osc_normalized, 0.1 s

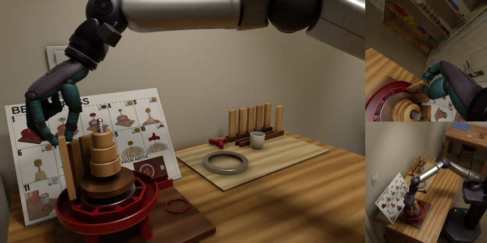R 645 348 249, 0 0 -100, 32 95 0, 7, tips 14 35 124, 24 57 125, 6 57 125, -10 43 56, -22 42 51. Base. Camera 187 526 402, 64 -71 -29, -75 -66 -3

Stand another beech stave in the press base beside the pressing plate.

[-0.007, -0.012, -0.003, 0.000, 0.000, 0.000, 1.00, 0.000, 0.000, 0.000, 0.000, 0.000, 0.000, 0.000, 0.000, 0.000, 0.000, 0.000, 0.000, 0.000, 0.000, 0.000, 0.000, 0.000, 0.000]
